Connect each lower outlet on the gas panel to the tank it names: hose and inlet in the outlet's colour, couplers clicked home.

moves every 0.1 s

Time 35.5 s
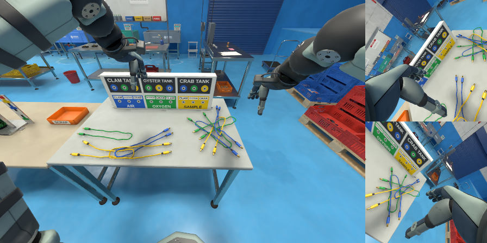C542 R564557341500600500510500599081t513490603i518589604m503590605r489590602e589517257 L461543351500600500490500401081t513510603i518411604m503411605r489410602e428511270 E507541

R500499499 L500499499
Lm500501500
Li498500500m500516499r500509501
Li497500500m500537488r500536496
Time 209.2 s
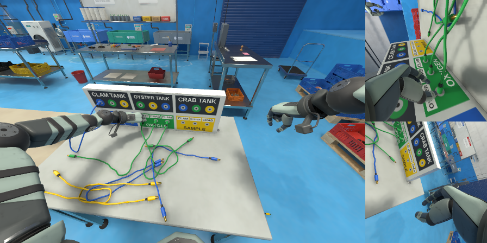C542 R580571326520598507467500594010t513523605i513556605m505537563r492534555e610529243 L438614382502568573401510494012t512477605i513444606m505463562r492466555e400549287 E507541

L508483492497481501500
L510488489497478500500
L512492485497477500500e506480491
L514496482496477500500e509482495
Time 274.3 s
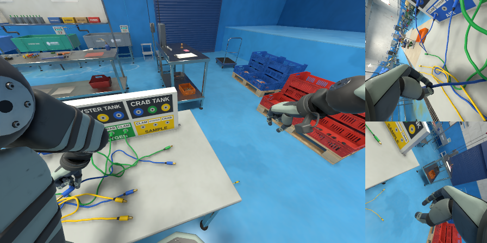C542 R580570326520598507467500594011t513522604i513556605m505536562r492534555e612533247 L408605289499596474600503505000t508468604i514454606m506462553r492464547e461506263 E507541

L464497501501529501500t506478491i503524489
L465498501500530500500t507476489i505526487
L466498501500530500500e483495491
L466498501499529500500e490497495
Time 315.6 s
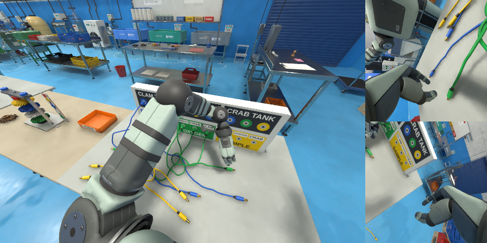C542 R617570277521598496516500599011t513522604i513556605m505536562r492534555e608533191 L548618321537593494507504600011t512477604i513444605m505464562r491466555e494537314 E535541

L500520505
L499519501
L499514500
L499508499
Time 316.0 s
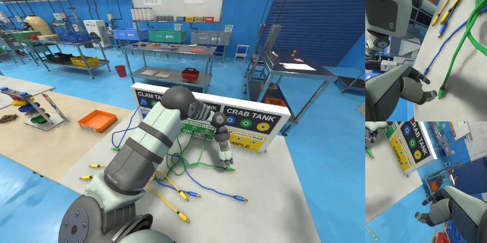C542 R617570277521598496516500599011t513522604i513556605m505536562r492534555e607533191 L548625322537593494507503600011t512477604i513444605m505464562r491466555e496542316 E535541

L499503499
hold
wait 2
L500503500500499500500
L501508499500498501500
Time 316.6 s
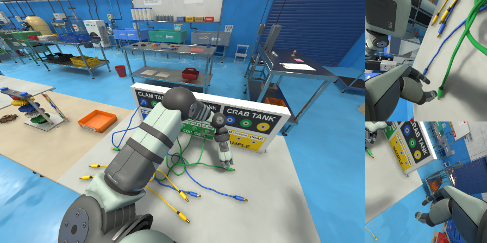C542 R617570277521598496516500599011t513522604i513556605m505536562r492534555e607533191 L548626322537593494507503600011t512477604i513444605m505464562r491466555e496542316 E535541

L502514499500497501500
L502517499500496501500
L500516499
L499514499
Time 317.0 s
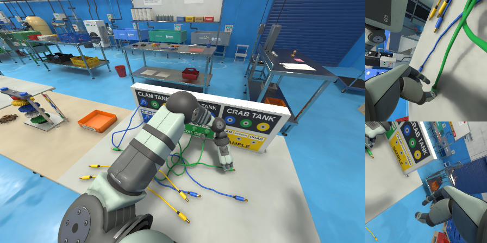C542 R617570277521598496516500599011t513522604i513556605m505536562r492534555e607533191 L549633321536593496502504600011t512477604i513444605m505464562r491466555e498546316 E535541

L499509499
L499505499
hold
hold
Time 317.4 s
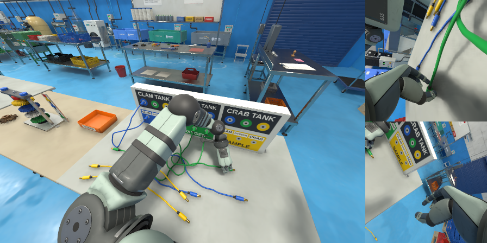C542 R617570277521598496516500599011t513522604i513556605m505536562r492534555e607533191 L550636321536593496502503600011t512477604i513444605m505464562r491466555e499548317 E535541

hold
Lt500497500i500504500
Lt500496500i500505500
Lt500496500i500505500
Lt500496500i501506500
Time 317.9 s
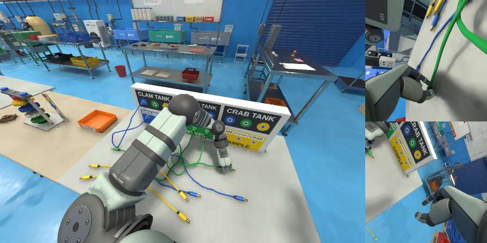C542 R617570277521598496516500599011t513522604i513556605m505536562r492534555e607533191 L550636321536593496502503600005t512473604i513449606m505464562r491466555e499548317 E535541

Lt500496500i501505500
Lt500496500i501506500
Lt500496500i500506500
Lt501496499i501505498
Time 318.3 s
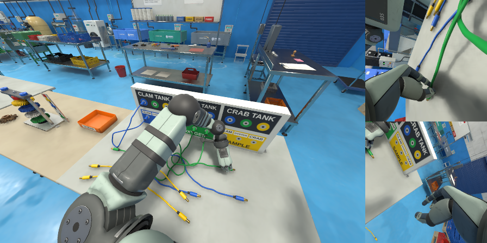C542 R617570277521598496516500599011t513522604i513556605m505536562r492534555e607533191 L550636321536593496502503600000t512471605i513453607m505464562r491466555e499548317 E535541

Lt501490496i502512495m501500498r500500498
Lt502479492i504520491m501500497
Lt502476491i504521490r500500497
Lm500500497
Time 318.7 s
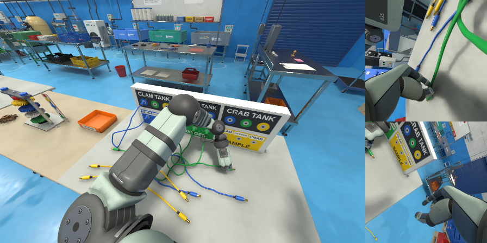C542 R617570277521598496516500599011t513522604i513556605m505536562r492534555e607533191 L550636321536593496502503600000t512470604i514455606m506464559r491466553e499548317 E535541

Li504522489m500500497r500500498
Lt503478491r500500498
Li505523489m500500497r500500498
L499498500t503476490i504524488r500500498
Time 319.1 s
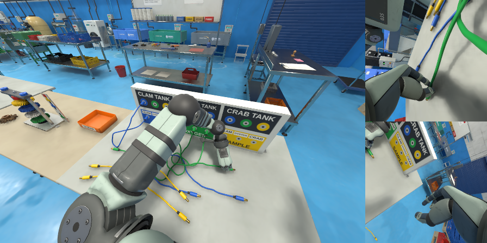C542 R617570277521598496516500599011t513522604i513556605m505536562r492534555e607533191 L550636321536593496502503600000t512469604i514455606m506464556r491466550e499548317 E535541

L498495500m500500497r500499498
L498490500500499498500i505525488r500499498
L496483501500498496500
L494474504500496493500m500499499r500499498
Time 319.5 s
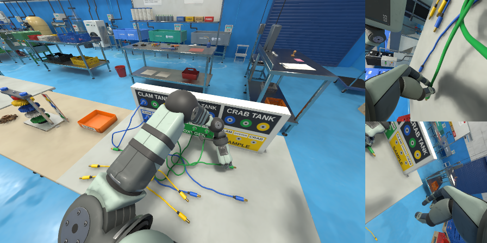C542 R617570277521598496516500599011t513522604i513556605m505536562r492534555e607533191 L549630322540592497500503600000t512469605i514455606m506464553r491465548e498544316 E535541

L492466506500494489500
L489460508501492486500
L487457511502488484500
L484458513502484484500
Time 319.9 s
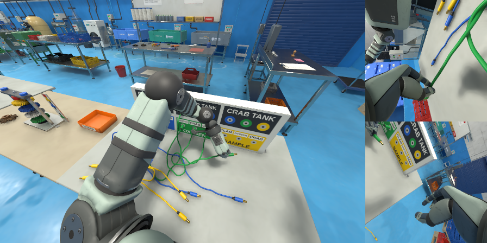C542 R617570277521598496516500599011t513522604i513556605m505536562r492534555e607533191 L545613327558582506486502599000t512469605i514455606m506463553r491464547e488532314 E535541

L482460515502481486500
L479462516503478488500
L477465517504475489500
L474467518504473491500
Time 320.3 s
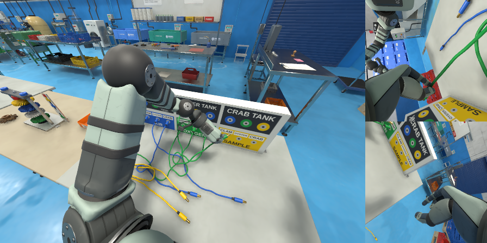C542 R617570277521598496516500599011t513522604i513556605m505536562r492534555e608533191 L537597335564570532454502589000t512469605i514455606m506463553r491464547e474518306 E535541

L471471519504473492500
L468474519505473493500
L466478520505473494500
L463481520505473495500
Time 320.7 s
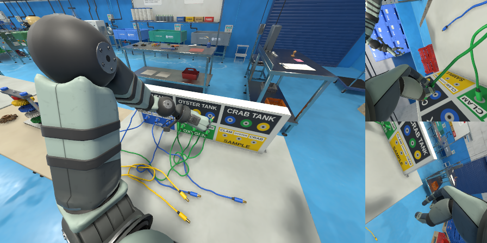C542 R617570277521598496516500599011t513522604i513556605m505536562r492534555e608533192 L523587344552561560423503564000t512469605i514455606m506463553r491464547e463509295 E535541

L461485519505474496500e497489476
L459487519504476497500e515492479
L460489519502477498500e523496485
L459492518501478499500e521499491
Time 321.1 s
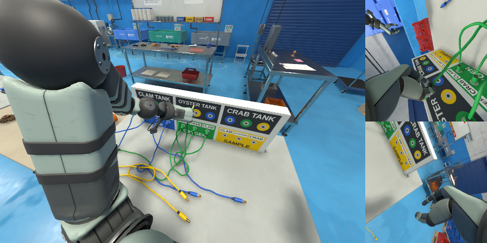C542 R617570277521598496516500599011t513522604i513556605m505536562r492534555e608533192 L504581353529556577406504533000t512469605i514455606m506463553r491464547e466505286 E535541

L458495517501480500500e515500495
L457497517500481500500e505500497
L457499517500481500500e505502501
L457501516500481500500e507504506
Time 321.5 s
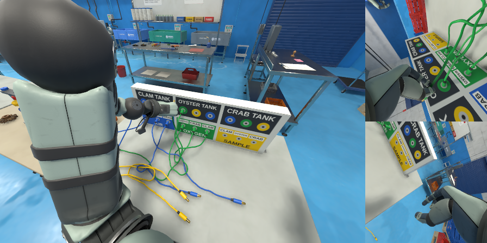C542 R617570277521598496516500599011t513522604i513556605m505536562r492534555e608533192 L486581361506556583400503505000t512469605i514455606m506463553r491464547e469505284 E535541

L458503515500482500500e504504508
L459504515500483500500
L460504514500485500500e497503510
L462504513500486500500e503507515
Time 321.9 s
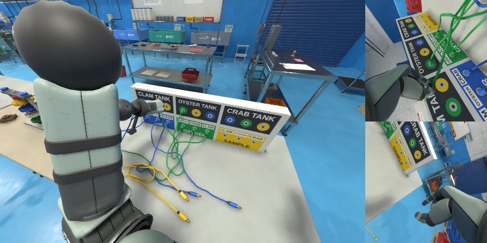C542 R617570277521598496516500599011t513522604i513556605m505536562r492534555e608533192 L468582367486556582402504481000t512469605i514455606m506463553r491464547e469506288 E535541

L464505512500487500500e504507516
L468505511500488500500e499506513
L470504510500490500500e495504511
L473503509500491500500
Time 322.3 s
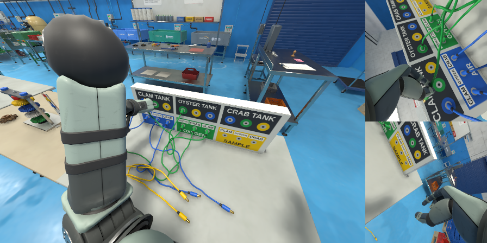C542 R617570277521598496516500599011t513522604i513556605m505536562r492534555e608533192 L454584371473556578406504465000t512469605i514455606m506463553r491464547e468509294 E535541

L477502507500493500500
L483502505500495501500
L488501503500497501500
L493500502500498500500
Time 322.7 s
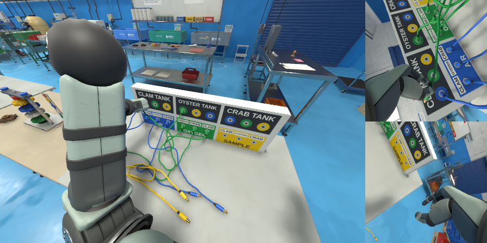C542 R617570277521598496516500599011t513522604i513556605m505536562r492534555e608533192 L447585373468556576409503459000t512469605i514455606m506463553r491464547e466510296 E535541

hold
hold
L499500499
hold
L499500499501501500500
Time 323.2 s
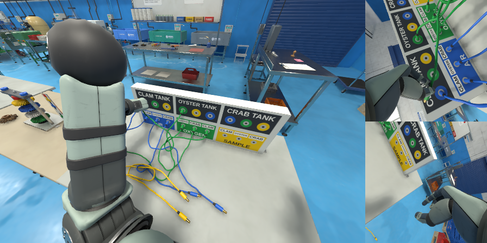C542 R617570277521598496516500599011t513522604i513556605m505536562r492534555e608533192 L447585373467556576409503459000t512469605i514455606m506463553r491464547e466510296 E535541

L499501499501503500500
L500503499501507500500
L500505500501511499500
L500507500501515499500
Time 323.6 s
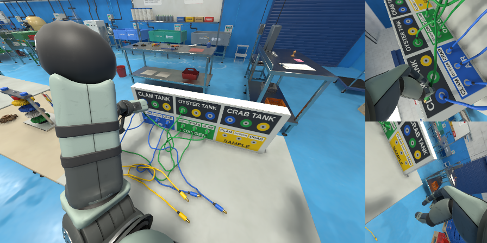C542 R617570277521598496516500599011t513522604i513556605m505536562r492534555e608533192 L448587374475555580406504467000t512469605i514455606m506463553r491464547e459511298 E535541

L500510500502519499500
L501512500502523499500e451515512
L502513501502525499500e449518510
L502512501503524499500e451521508
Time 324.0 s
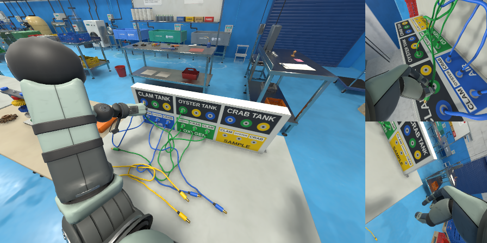C542 R617570277521598496516500599011t513522604i513556605m505536562r492534555e608533192 L449592374502553585400506498000t512469605i514455606m506463553r491464547e440516302 E535541

L502512502502523499500e459525511
L503512503502521499500
L503512505502518499500
L504511506501513499500e480523509
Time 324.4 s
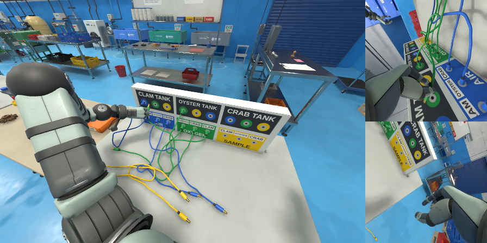C542 R617570277521598496516500599011t513522604i513556605m505536562r492534555e608533192 L452597376528550582404507529000t512469605i514455606m506463553r491464547e427527307 E535541

L503509505501508500500e483517504
L502505503501505500500e490511502
L501503502
L501502502
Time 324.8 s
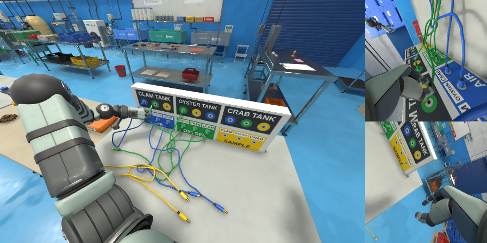C542 R617570277521598496516500599011t513522604i513556605m505536562r492534555e608533192 L453600378536549579407508537000t512469605i514455606m506463553r491464547e422532309 E535541

hold
hold
hold
hold
hold
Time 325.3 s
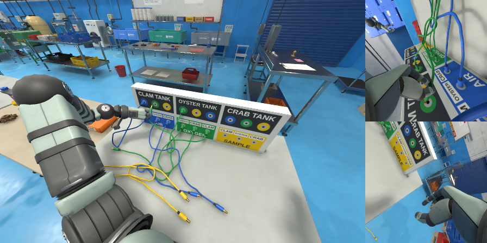C542 R617570277521598496516500599011t513522604i513556605m505536562r492534555e608533192 L453600378535549579407508537000t512469605i514455606m506463553r491464547e422532309 E535541

L501499498
hold
hold
L500499498
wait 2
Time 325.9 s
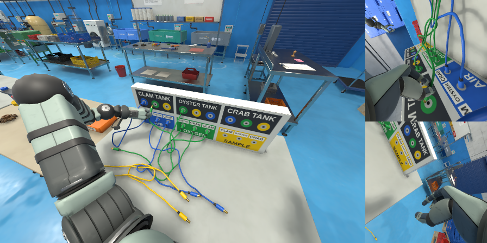C542 R617570277521598496516500599011t513522604i513556605m505536562r492534555e608533192 L453600378535549579407508537000t512469605i514455606m506463553r491464547e422532309 E535541

L501499501
L503500504
L505502507
L507502508
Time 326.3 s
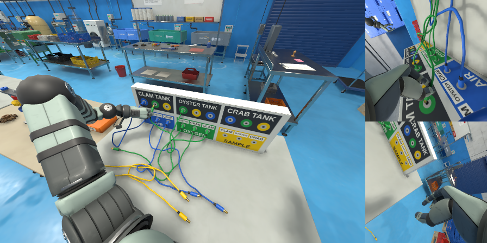C542 R617570277521598496516500599011t513522604i513556605m505536562r492534555e608533192 L455601380535549579407508537000t512469605i514455606m506463553r491464547e422533310 E535541

L506501508
L504499507
L502499505
L502498504499500501500
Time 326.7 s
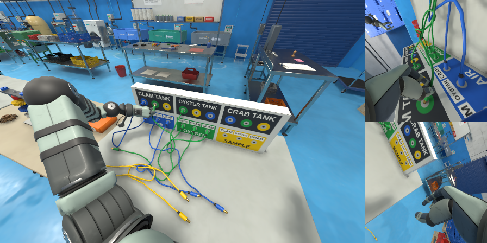C542 R617570277521598496516500599011t513522604i513556605m505536562r492534555e608533192 L457601383535550579407508537000t512469605i514455606m506463553r491464547e423534311 E535541

L501496503497499501500
L500493501495499502500
L500490501494499503500
L500489501493499503500
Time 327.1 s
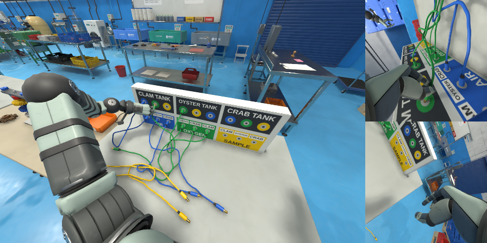C542 R617570277521598496516500599011t513522604i513556605m505536562r492534555e608533192 L457599384533558575406508535000t514469605i514454606m506463553r491464547e425532311 E535541

L500488501493498503500
L499488501493498503500
L499488502493498503500
L499489503492498503500
